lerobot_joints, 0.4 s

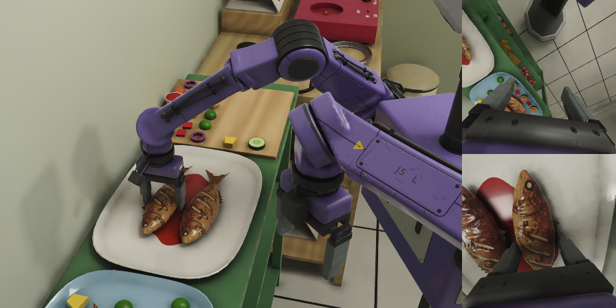R joints 136 -11 -16 88 41 -62 114, 559 -279 20, 0 0 -100, 89 -45 0, 72. L joints 155 41 62 111 -3 -114 119, 370 139 266, 0 0 -100, -37 93 0, 94. Torso joints 769. Base. Camera 589 638 844, -16 -78 -61, -98 21 0
{"right_j1.pos": 135.8, "right_j2.pos": -11.4, "right_j3.pos": -15.9, "right_j4.pos": 88.2, "right_j5.pos": 40.8, "right_j6.pos": -61.5, "right_j7.pos": 114.3, "right_grip.pos": 76, "left_j1.pos": 155.0, "left_j2.pos": 40.7, "left_j3.pos": 61.8, "left_j4.pos": 111.3, "left_j5.pos": -3.5, "left_j6.pos": -113.8, "left_j7.pos": 118.8, "left_grip.pos": 100, "t1.pos": 769.1, "forward.pos": 0.0, "left.pos": 0.0, "turn_left.pos": 0.0}

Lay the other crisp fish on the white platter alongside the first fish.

{"right_j1.pos": 135.6, "right_j2.pos": -11.5, "right_j3.pos": -16.0, "right_j4.pos": 88.1, "right_j5.pos": 40.9, "right_j6.pos": -61.5, "right_j7.pos": 114.8, "right_grip.pos": 92, "left_j1.pos": 155.0, "left_j2.pos": 40.8, "left_j3.pos": 61.8, "left_j4.pos": 111.3, "left_j5.pos": -3.5, "left_j6.pos": -113.8, "left_j7.pos": 118.8, "left_grip.pos": 100, "t1.pos": 769.1, "forward.pos": 0.0, "left.pos": 0.0, "turn_left.pos": 0.0}
